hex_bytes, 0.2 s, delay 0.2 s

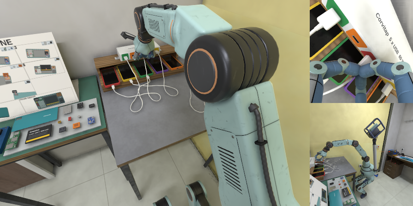R -63 339 653, -16 82 56, 71 -30 64, 0, tips 0 -10 132, 5 2 130, -8 4 132. Base. Head -22 47. Camera 467, 0 73 69, 100 0 0

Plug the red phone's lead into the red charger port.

7887D07A77FF7F7803FFC80080080080080080080080080080B800801800800
